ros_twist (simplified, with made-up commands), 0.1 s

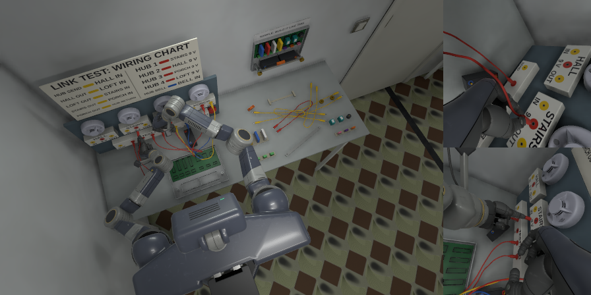R 595 64 272, -8 -15 -99, 41 90 -17, 13, tips 17 27 106, 17 67 108, 7 43 74, -10 41 66, -21 39 59. L 636 208 214, 100 8 1, 4 -50 87, 0, tips 15 -39 125, 16 -56 126, 7 -44 64, -10 -42 57, -22 -42 52. Base. Camera -16 -25 1474, 34 -10 -93, -35 -94 -3

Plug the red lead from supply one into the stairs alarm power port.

right_twist: {linear: {x: 0.000, y: 0.000, z: 0.000}, angular: {x: 0.00, y: 0.00, z: 0.00}}
right_gripper: {position: 0.013}
right_thumb: {thumb_x: 0.000, thumb_y: 0.000, thumb_z: 0.000}
right_index: {index_x: 0.000, index_y: 0.000, index_z: 0.000}
right_middle: {middle_x: 0.000, middle_y: 0.000, middle_z: 0.000}
right_ring: {ring_x: 0.000, ring_y: 0.000, ring_z: 0.000}
right_little: {little_x: 0.000, little_y: 0.000, little_z: 0.000}
left_twist: {linear: {x: 0.031, y: -0.006, z: 0.002}, angular: {x: -0.01, y: 0.02, z: 0.09}}
left_gripper: {position: 0.000}
left_thumb: {thumb_x: 0.000, thumb_y: 0.000, thumb_z: 0.000}
left_index: {index_x: 0.000, index_y: 0.000, index_z: 0.000}
left_middle: {middle_x: 0.000, middle_y: 0.000, middle_z: 0.000}
left_ring: {ring_x: 0.000, ring_y: 0.000, ring_z: 0.000}
left_little: {little_x: 0.000, little_y: 0.000, little_z: 0.000}
cmd_vel: {linear: {x: 0.000, y: 0.000}, angular: {z: 0.00}}
